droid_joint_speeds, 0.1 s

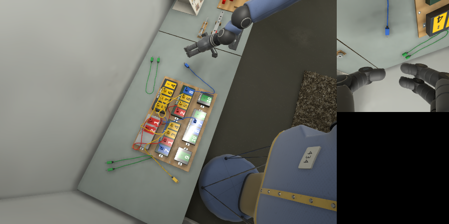R joints 74 88 -105 124 -27 -40 43, 635 -559 1050, 62 -11 -78, 42 89 20, 27, tips 0 -26 159, 15 24 160, -15 24 160. Torso joints 940. Base. Camera 443 117 2005, 17 -28 -95, -92 -39 -5

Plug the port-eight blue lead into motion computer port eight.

[-0.21, -0.10, -0.10, -0.14, 0.40, -0.03, -0.21, 0.82, 0.000, 0.000, 0.000, 0.000, 0.000, 0.000, 0.000, 0.000, 0.000, -0.002, 0.000, 0.000, 0.00]
